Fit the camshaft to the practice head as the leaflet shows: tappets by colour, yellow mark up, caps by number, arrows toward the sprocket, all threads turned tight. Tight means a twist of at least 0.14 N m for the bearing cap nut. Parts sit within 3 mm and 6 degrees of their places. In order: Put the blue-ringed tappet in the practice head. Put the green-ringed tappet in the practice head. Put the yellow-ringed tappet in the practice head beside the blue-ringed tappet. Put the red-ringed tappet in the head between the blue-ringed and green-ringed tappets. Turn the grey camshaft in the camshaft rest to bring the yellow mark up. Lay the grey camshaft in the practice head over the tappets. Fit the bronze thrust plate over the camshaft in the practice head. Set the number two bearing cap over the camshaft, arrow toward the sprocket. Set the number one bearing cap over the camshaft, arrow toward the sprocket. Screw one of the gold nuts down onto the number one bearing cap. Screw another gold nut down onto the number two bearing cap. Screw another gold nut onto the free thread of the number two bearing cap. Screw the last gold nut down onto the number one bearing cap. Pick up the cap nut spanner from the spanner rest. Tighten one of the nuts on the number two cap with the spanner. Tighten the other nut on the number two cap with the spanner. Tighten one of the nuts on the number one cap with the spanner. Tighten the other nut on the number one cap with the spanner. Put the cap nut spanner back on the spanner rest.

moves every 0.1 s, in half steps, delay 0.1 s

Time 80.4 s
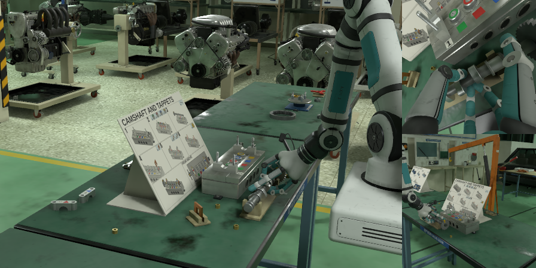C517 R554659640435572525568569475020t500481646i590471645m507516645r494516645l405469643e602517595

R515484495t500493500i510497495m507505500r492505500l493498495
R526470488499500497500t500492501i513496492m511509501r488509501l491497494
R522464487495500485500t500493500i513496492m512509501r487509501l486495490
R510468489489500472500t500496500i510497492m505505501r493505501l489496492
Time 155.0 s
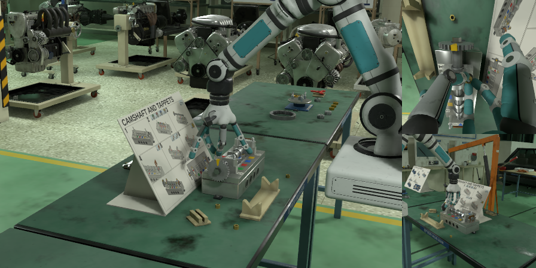C517 R516637656500600500479500598009t500488646i590471645m507510646r491511646l405469643e587511621

R502498501500604500500
R502498501500606500500
R502500501500606500500
R502498501499604502500
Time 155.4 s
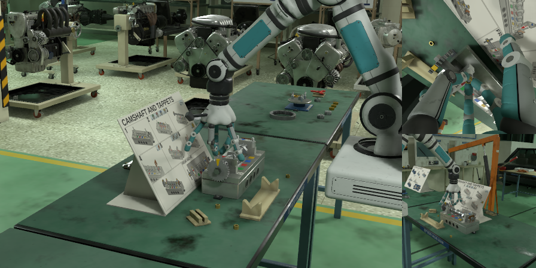C517 R516637656500600500554500584009t500488646i590471645m507510646r491511647l405469643e587511621

R503498499499604502500
R503498499500604500500
R502498501500606500500
R502498501500606500500
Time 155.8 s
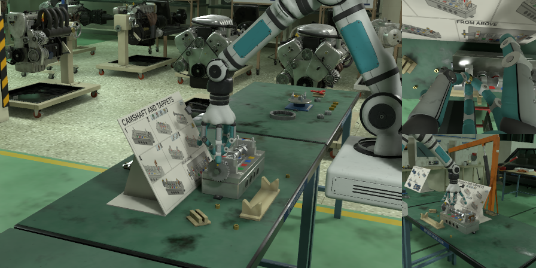C517 R516637656500600500597500522010t500488646i590471645m507510646r492511647l405469643e587511621

R503498499499578502500
R503498499500536500500
R502498501500508500500
hold
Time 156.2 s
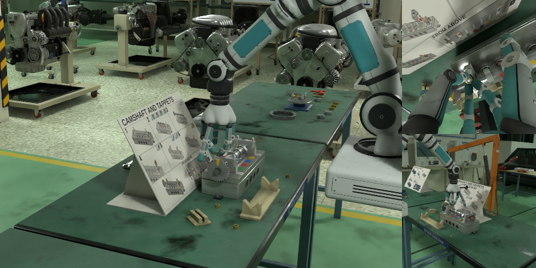C517 R516637656500600500597500477010t500488646i590471645m507510646r492511647l405469643e587511621

Rm495494496r504492495l496498497
Rt500504498m497497498r502496498l498499499
R501500498500498500500t500499500m500501500r501500500l499500500
R501500498500488500500r500501500
R502500501500472500500m500501500
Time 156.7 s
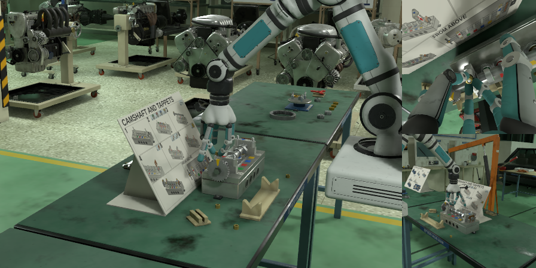C517 R516637656500600500598500479012t500487647i590471645m508511647r492512647l405469643e587511621

R502498501500448500500t500499500r499501500
R502498501500420500500t500498500i503499498m501501500r499501500l497499498
R502498501500402500500t500496500i504499498m502502500r498502500l496498497
R504498501500396500500t500497500m502502499
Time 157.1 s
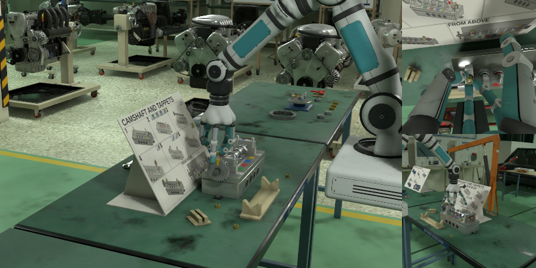C517 R516638656500600500597500525015t500485647i591470645m509513647r491513647l406470644e587511621

R504498501500396500500r499501500
R502498501500396500500i509497494m501500500l491497494
R502498501500396500500i512496492l486496490
R502500501500396500500i513496491l488496492
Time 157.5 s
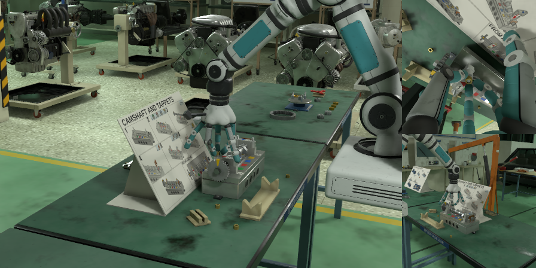C517 R516637656500600500552500585019t500483647i597469641m510514646r489514647l402468642e587511621

R502500501500396500500i511496491l494498495
R502498501500396500500i508497493l492497493
R502498501500396500500i506498495
R502498501500396500500
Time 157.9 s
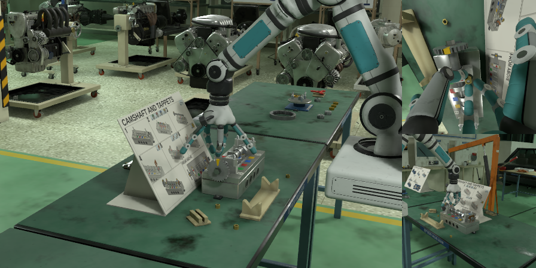C517 R516638656500600501477499597019t500483647i610464631m511514647r489514647l391464632e587511621

R503498499500396500500
R504498500500396500500
R504498501500398500500
R502498501500398500500
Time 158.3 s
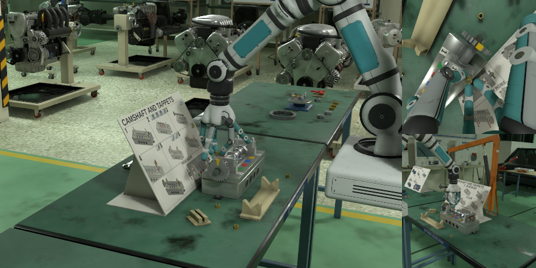C517 R516638656500600500416500554019t500483647i613463629m511514647r489514647l388463630e587511621

R502498501500396500500
R502498501500396500500
R502498501500396500500
R502500501500396500500
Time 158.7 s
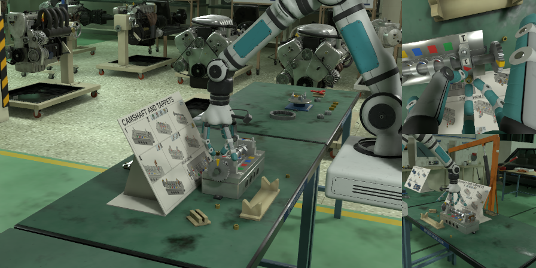C517 R516637656500600500402500481019t500483647i613463629m511514647r489514647l388463630e587511621

R502500501502396501500
R502498501502396501500
R503496499500396500500
R502498501500396500500
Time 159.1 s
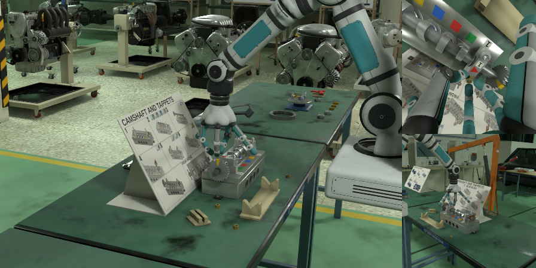C517 R516638656500600500444500417019t500483647i613463629m511514647r489514647l388463630e587511621

R502500501500396500500
R502498501502396501500
R502498501502398501500
R504498501500398500500
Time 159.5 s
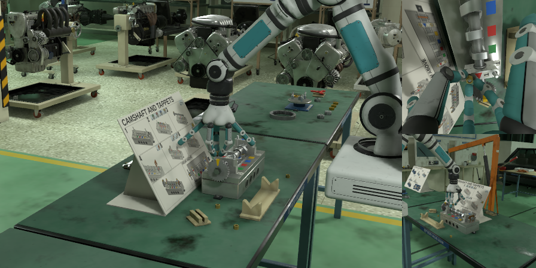C517 R516638656500600500517500402019t500483647i613463629m511514647r489514647l388463630e587511621

R502498501500396500500
R502498501500408500500
R503498499500448500500
R503498499500484500500
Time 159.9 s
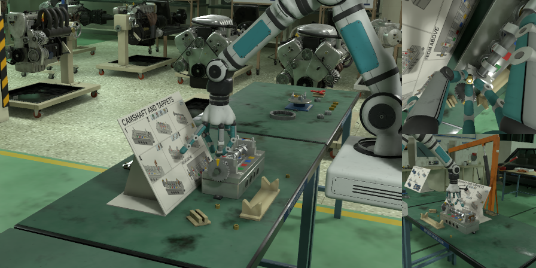C517 R516638656500600500576500435019t500483647i613463629m511514647r489514647l388463630e587511621

R502498501
hold
Rt500502500m498498500r502498500
Rt500505500m497496500r503496500
R504498501500502500500t500505500m497496500r504496500
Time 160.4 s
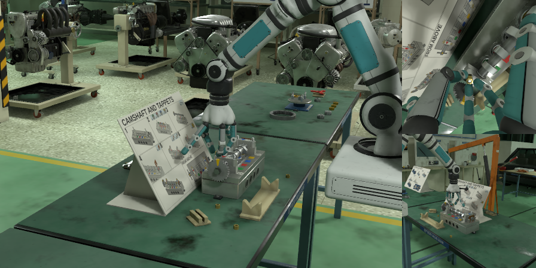C517 R516638656500600500577500437017t500484647i613463629m510513647r490513647l388463630e587511621

Rt500505500m499499500r504495500
R502500501500506500500t500500499
R502500501500516500500t500504497m497496497r503497497
R504500501500534500500t500507496i497501503m495493496r504494495l503501503
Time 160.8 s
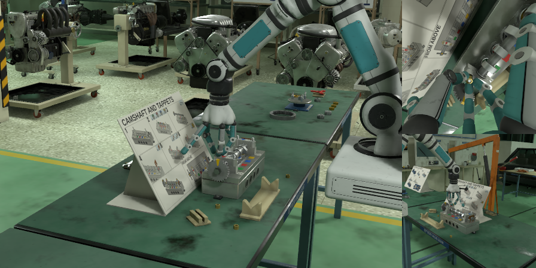C517 R516638656500600500575500434012t500487647i613463629m509512647r492511648l388463630e587511621

R504498501499564502500i493502506l507502506
R502498501499592502500t500508496i493502506l507503506
R502498501500602500500t500509495i493502505m495493496r505493495l507502506
R502498501500604500500i494502505m495492495l506502505
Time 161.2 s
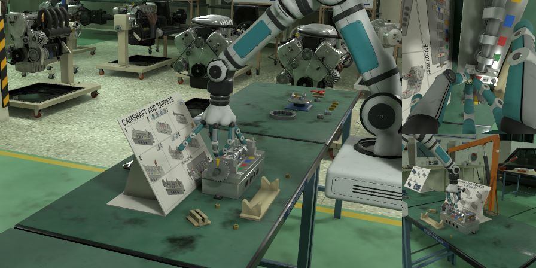C517 R516638656500600500531500405010t500488646i607465635m508511647r493510647l394466635e587511621

R502498501500604500500t500509495i494502504l506502505
R504496501500606500500i494502504l504501503
R504498500500606500500i495502503
R503498499500604500500i494502504
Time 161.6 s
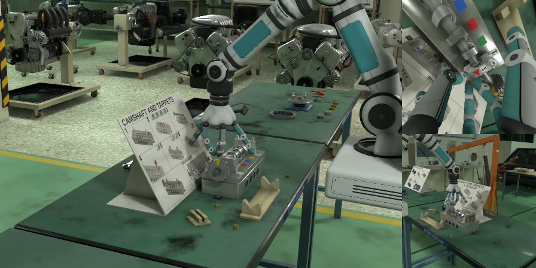C517 R516638656500600500456500410009t500488646i599468640m508511647r493510647l400467640e587511621

R503496499500604500500
R502498501499604502500i495502503
R502498501499604502500i498501501
R503496499498604499500
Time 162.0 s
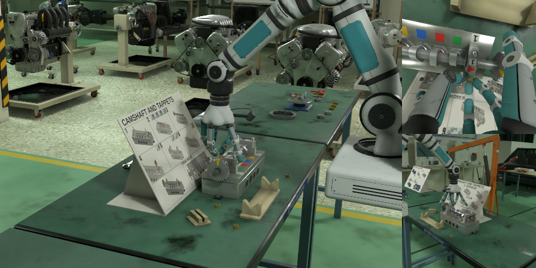C517 R516638656500600501406500467009t500488646i593470644m508511647r493510646l400467640e587511621

R503496499498604499500i499500500l500501500
R502498501500606500500
R501496498499606502500i498500501
R501496498499604502500i497501501l502500501
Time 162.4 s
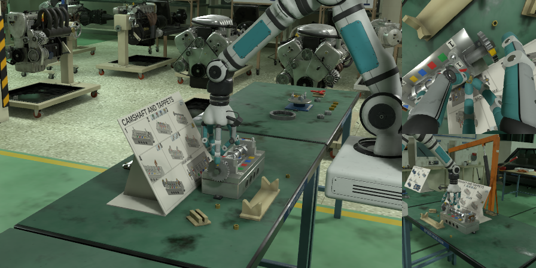C517 R516638656500600500410500543009t500488646i592470644m508511647r493510646l401468640e587511621

R500496500500604500500
R500498500500604500500m496492495l503501502
R500496500500604500500
R500496500499604502500
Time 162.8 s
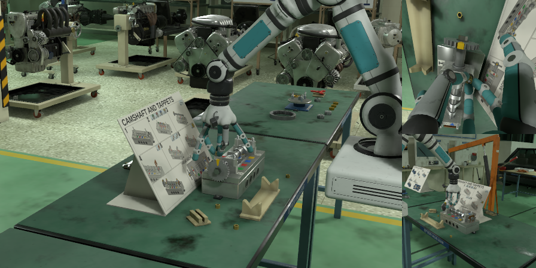C517 R516638656500600500465500594009t500488646i589471645m508511647r492510646l403468642e587511621

R500496500499606502500
R502496501502606501500
R500496500500604500500
R499496502499604502500
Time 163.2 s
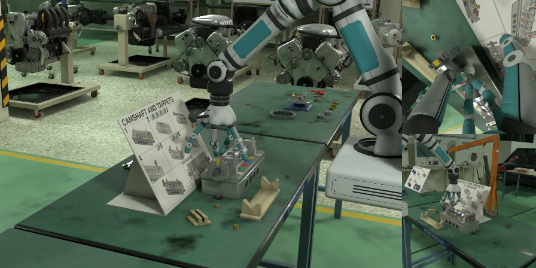C517 R516638656500600500541500591009t500488646i589471645m508511647r493510646l404469642e587511621

R501496503499604502500
R501496503500604500500
R501496503500606500500
R501496503500606500500
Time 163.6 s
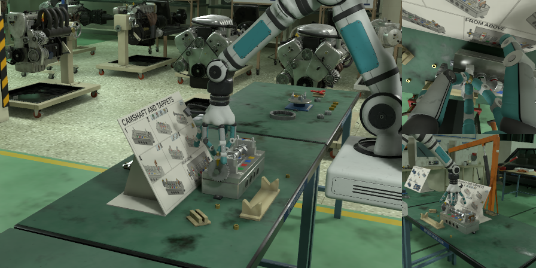C517 R516638656500600500593500537009t500488646i589471645m508511647r493510646l404469642e587511621

R502496501502602501500
R502496501502570501500
R501496503500528500500
hold
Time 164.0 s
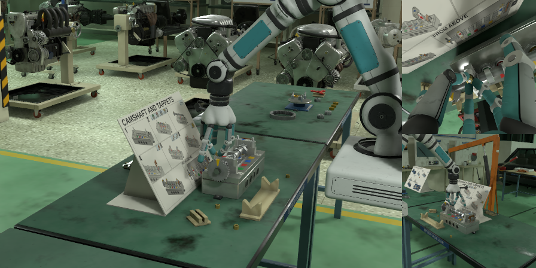C517 R516638656500600500597500477009t500488646i589471645m508511647r493510646l404469642e587511621

hold
Rt500506497m498495497r503496497
R504498501500494500500t500501500m500499500r500499500
R504498501500480500500t500499500m500501500r500501500
R504498501500464500500r500501500
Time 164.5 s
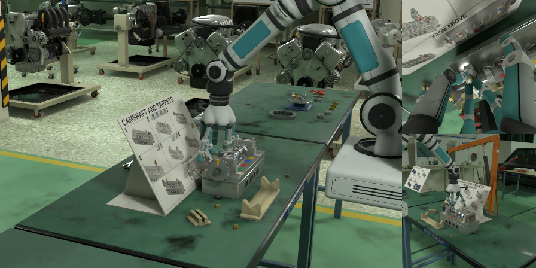C517 R516638656500600500598500478011t500487647i589471645m508511647r492510647l404469642e587511621

R502498501500436500500t500499499m501500499r500501499
R502498501500410500500m501501499r500501499
R502498501500398500500t500497500m503502500r499502500
R502498501499396502500m502502500r499502500
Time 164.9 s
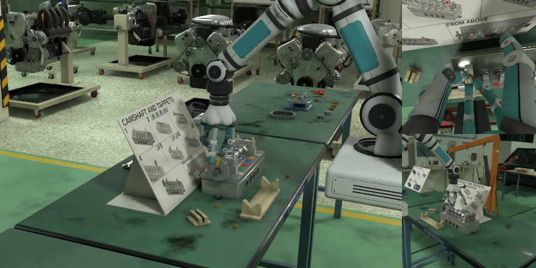C517 R516638656500600500597500523014t500486646i589471645m509513646r491512647l404469642e587511621

R502498501499396502500m501501500
R504498501500396500500i511496494l493497495
R504498501500396500500i513496492l491497494
R502500501500396500500t500499500i513496492l491497493
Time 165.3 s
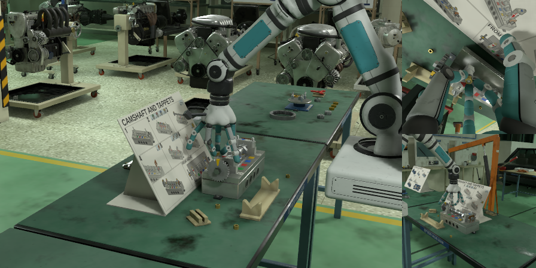C517 R516638656500600500554500584018t500483646i591470644m511514646r490514647l403468642e587511621

R502500501500396500500i512496492l493498494
R502498501500396500500i509497494
R502498501500396500500i508497493l495498496
R502498501500396500500
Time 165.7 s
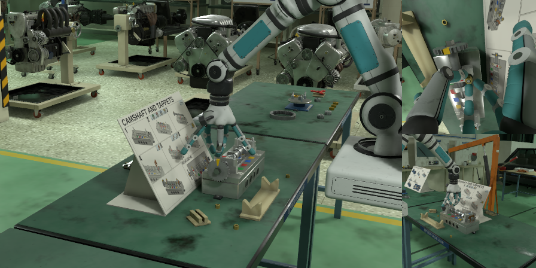C517 R516638656500600500480500598019t500482646i608465634m511514646r490514647l396466637e587511621

R503498499500396500500i503499497l495498496
R503498499500398500500l496499496
R502498501500398500500l496499496
R502498501500396500500
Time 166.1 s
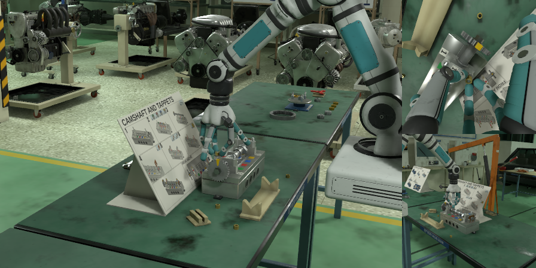C517 R516638656500600500417500556019t500482646i612463629m511514646r490514647l392465633e587511621

R502498501500396500500l498499498
R502498501500396500500
R502498501502396501500
R504498501502396501500
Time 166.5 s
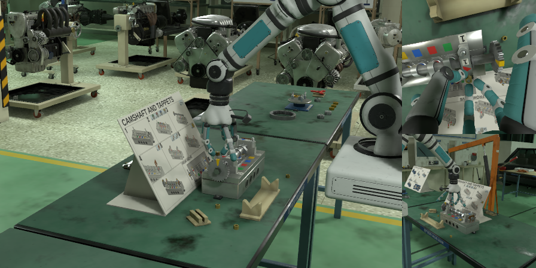C517 R516638656500600500402500482019t500482646i613463629m511514646r490514647l393465634e587511621

R504498501500396500500
R502498501500396500500
R502500501500396500500
R503498499500396500500
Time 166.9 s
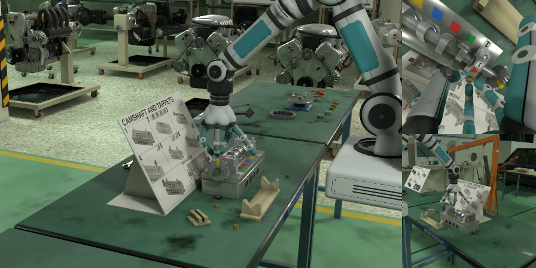C517 R516638656500600500442500419019t500482646i613463629m511514646r490514647l393465634e587511621

R502498501500398500500
R502498501500398500500
R502498501500396500500
R502498501500396500500
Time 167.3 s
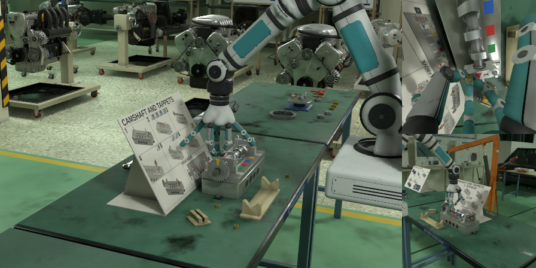C517 R516638656500600500514500401019t500482646i613463629m511514646r490514647l393465634e587511621

R502498501500396500500
R504498500500422500500
R504498500499464502500
hold
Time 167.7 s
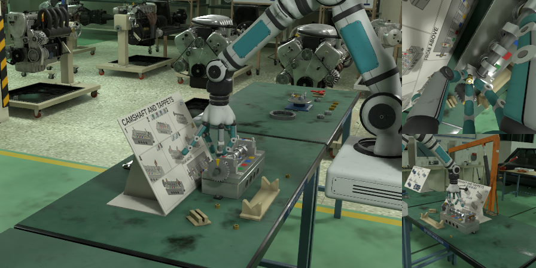C517 R516638656500600500575500434019t500482646i613463629m511514646r490514647l393465634e587511621

hold
Rl494498495
Rt500504500m498498500r502497500
R502500501502502501500t500505500m497497500r503496500
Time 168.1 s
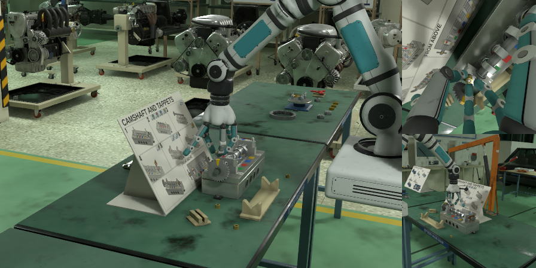C517 R516638656500600500577500437019t500483646i613463629m511514646r490514647l392464633e587511621

Rt500505500m497496500r503496500
R502498501500504500500t500505500m497496500r503495500
R502498501498514499500t500500499m497496500r500499499
R502498501500528500500t500504497m498498498r503496497l499500499
